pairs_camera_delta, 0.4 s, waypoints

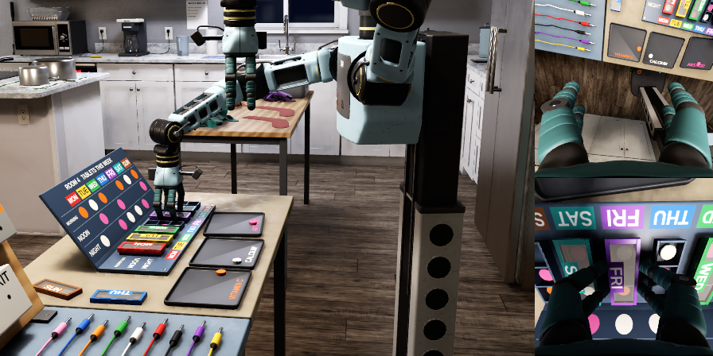R -259 94 1703, 0 96 26, -14 26 -95, 36, tips 19 -27 130, 19 26 130, -19 26 130, -19 -27 130. L -49 -152 1212, 1 96 26, -3 -26 96, 112, tips 19 66 131, 19 -66 131, -19 -66 131, -19 66 131. Base. Camera 572, -1 -96 -26

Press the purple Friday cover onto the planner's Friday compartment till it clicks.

R: position x=+0 y=-14 z=-4 grip=+2 thumb thumb_x=+0 thumb_y=-1 thumb_z=+0 index index_x=+0 index_y=+2 index_z=+0 middle middle_x=+0 middle_y=+2 middle_z=+0 ring ring_x=+0 ring_y=-1 ring_z=+0 | L: position x=+0 y=+0 z=+0 | base forward=+0 left=+0 turn_left=+0.0
